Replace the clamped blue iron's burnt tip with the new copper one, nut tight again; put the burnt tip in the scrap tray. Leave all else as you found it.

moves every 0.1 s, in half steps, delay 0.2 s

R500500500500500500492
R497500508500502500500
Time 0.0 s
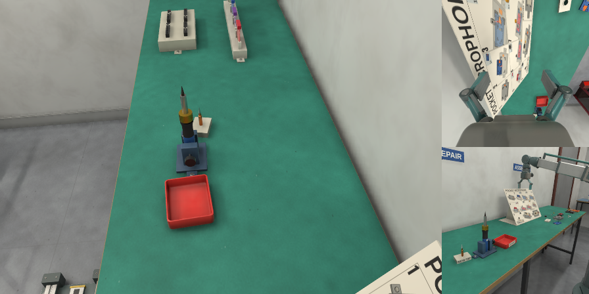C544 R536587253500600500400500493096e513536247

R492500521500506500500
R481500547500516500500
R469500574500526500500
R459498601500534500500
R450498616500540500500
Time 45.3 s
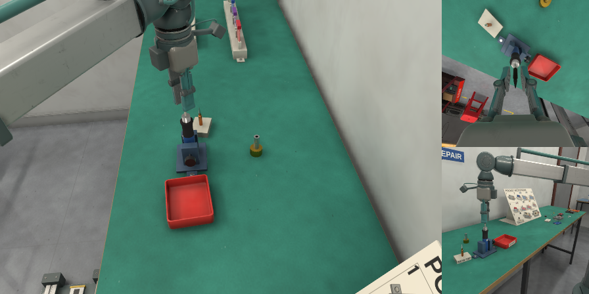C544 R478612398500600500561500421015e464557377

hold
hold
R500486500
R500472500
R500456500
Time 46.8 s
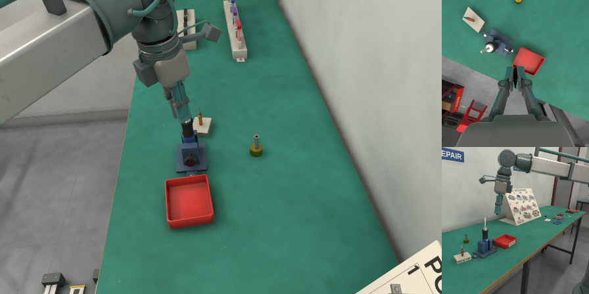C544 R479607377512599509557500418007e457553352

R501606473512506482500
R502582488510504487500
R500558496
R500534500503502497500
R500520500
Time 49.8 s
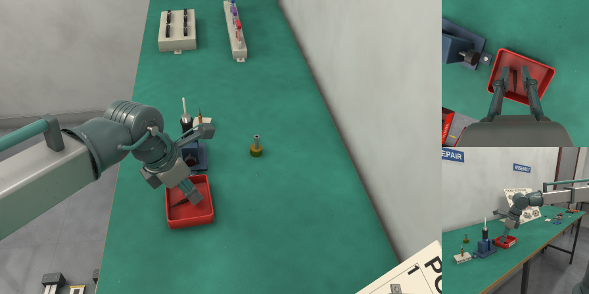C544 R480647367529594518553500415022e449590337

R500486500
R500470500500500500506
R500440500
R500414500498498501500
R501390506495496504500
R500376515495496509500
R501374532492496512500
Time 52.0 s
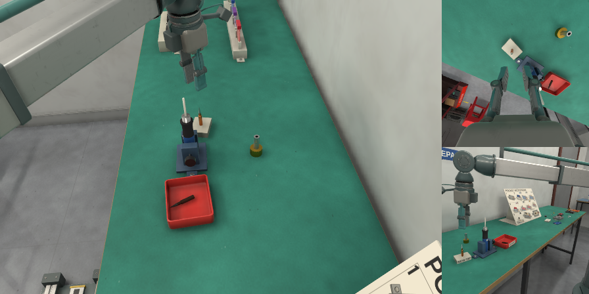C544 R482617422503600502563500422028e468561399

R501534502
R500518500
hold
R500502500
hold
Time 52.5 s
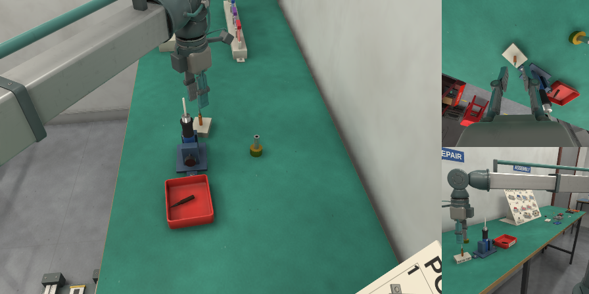C544 R482630424500600500564500423028e470572402

hold
R500514500
R501530502500500500494
R501554502
R501568502
R498566501
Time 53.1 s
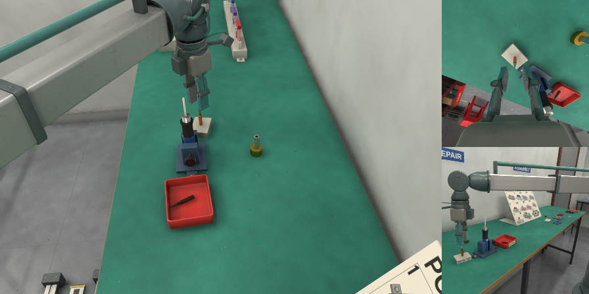C544 R482632424500600500564500423028e470574402

R500550500
R500532500
R500518500
hold
hold
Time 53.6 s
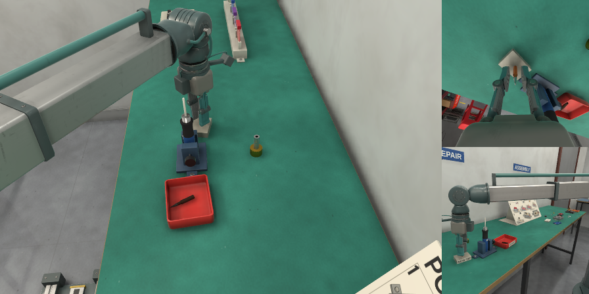C544 R482644424500600500564500423022e470585402

R500500500500500500478
hold
hold
hold
hold
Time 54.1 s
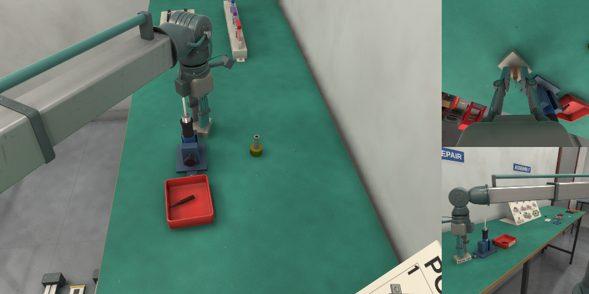C544 R482645424500600500564500423016e470586403

hold
hold
hold
R500488500
R500476500
R500460500
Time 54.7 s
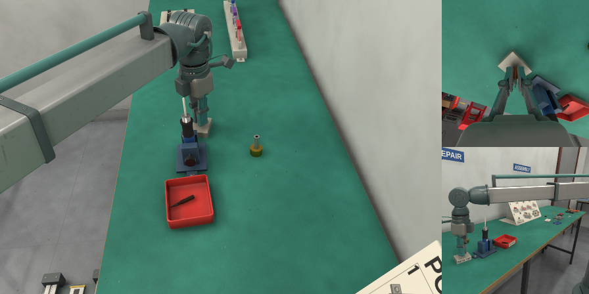C544 R482645424500600500564500423007e470586403

R499446498
R498424496
R499404494500502500500
R499386487
R497380477
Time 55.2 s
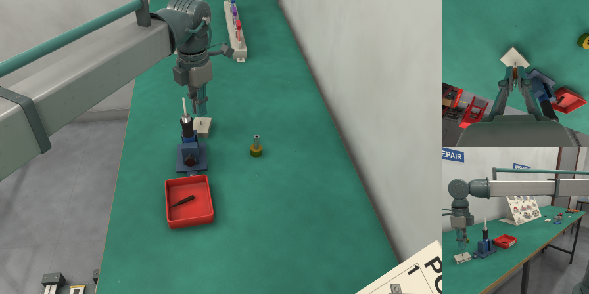C544 R482636424500600500564500423007e470578402

R492380462500502500500
R489388446500504500500
R486406423
R484426409498504501500
R484458404
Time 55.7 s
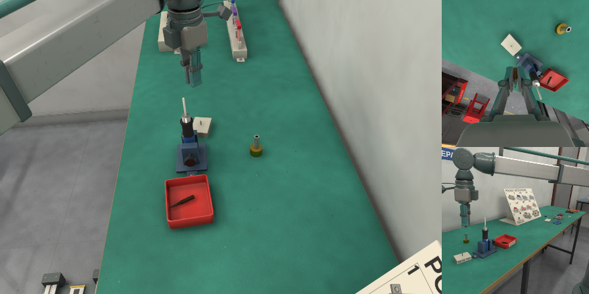C544 R481611418500600500563500422007e468555396

R484484413
R489510439
R493520468
R498520490500502500500
R501514497
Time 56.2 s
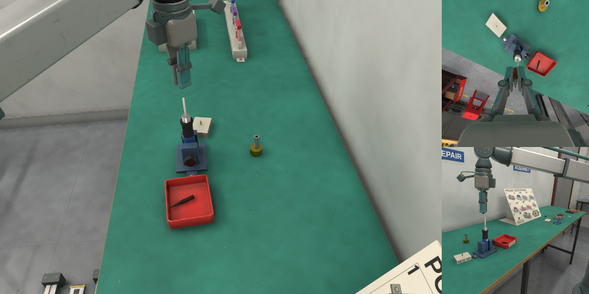C544 R478602399500600500561500421007e464547379

R502508499
hold
hold
hold
hold
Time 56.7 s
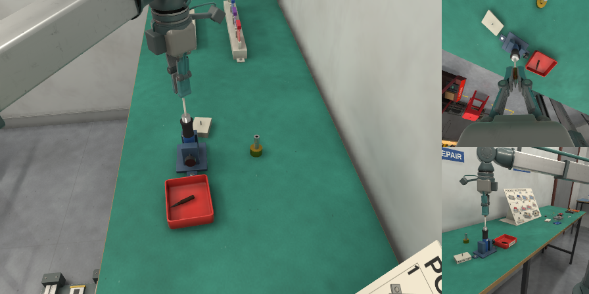C544 R478605398500600500560500420007e464550377

R498502501
R498506501
R500510500
R500512500
R500512500
R500514500
R500514500
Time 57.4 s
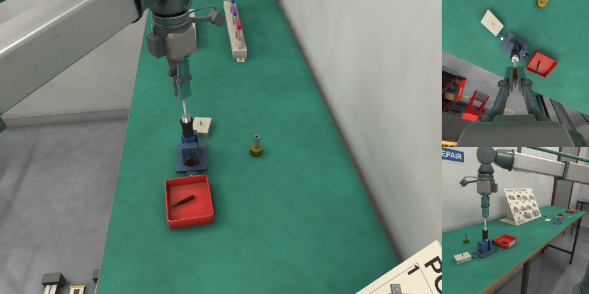C544 R478606398500600500560500420007e464551377

R500514500
R500514500
R500514500
R500514500
R500514500
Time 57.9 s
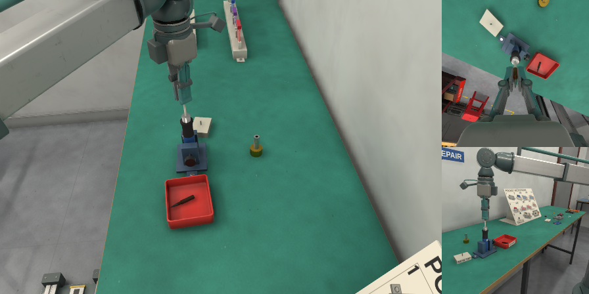C544 R478609398500600500560500420007e464554377

R500514500
R500514500
hold
hold
hold
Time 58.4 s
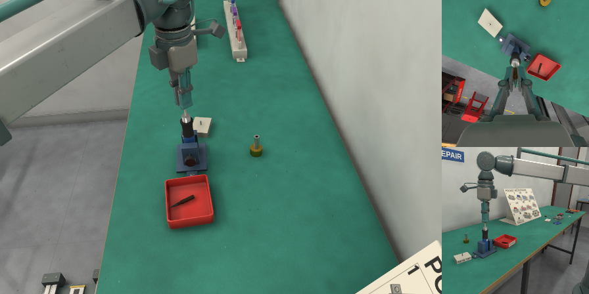C544 R478612398500600500560500420007e464557377

R500500500500500500520
hold
hold
hold
R500500500
hold
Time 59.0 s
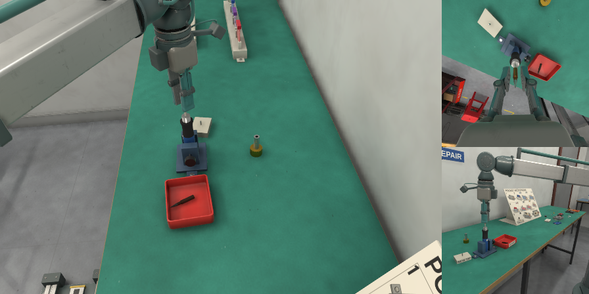C544 R478612398500600500560500420027e464557377

R500494500
R500480500
R500456500
R500432500
R507424501
R516432502
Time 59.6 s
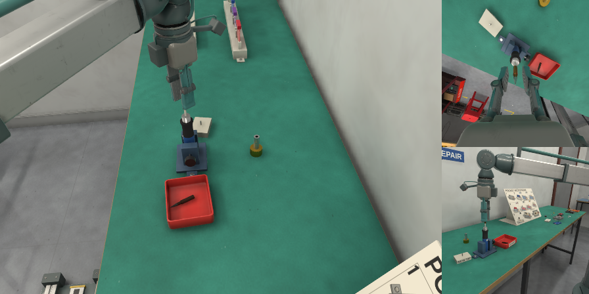C544 R478609398500600500560500420028e464554377

R543456503500502500500
R577480506500504500500
R606504508500506500500
R622526510500506500500
R620548509500508500500
